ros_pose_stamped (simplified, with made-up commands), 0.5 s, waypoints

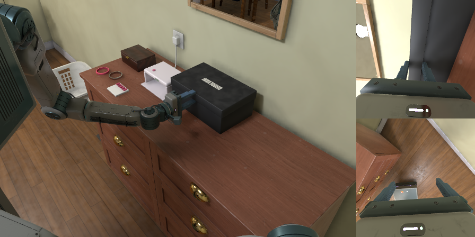R 725 -240 189, 0 0 -100, 0 -100 0, 110. L 525 534 107, 70 71 -1, -1 0 -100, 35. Camera 603 -441 799, -11 77 -63, 99 11 -4
right_pose: {position: {x: 0.7250, y: -0.2398, z: 0.1887}, orientation: {x: 1.000, y: 0.000, z: 0.000, w: 0.001}}
right_gripper: {position: 0.1100}
left_pose: {position: {x: 0.5248, y: 0.5344, z: 0.1067}, orientation: {x: -0.656, y: 0.271, z: -0.267, w: 0.652}}
left_gripper: {position: 0.0351}

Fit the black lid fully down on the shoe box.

right_pose: {position: {x: 0.7249, y: -0.2398, z: 0.1888}, orientation: {x: 1.000, y: 0.000, z: 0.000, w: 0.001}}
left_pose: {position: {x: 0.5253, y: 0.5335, z: 0.1006}, orientation: {x: -0.655, y: 0.270, z: -0.268, w: 0.653}}
left_gripper: {position: 0.0561}
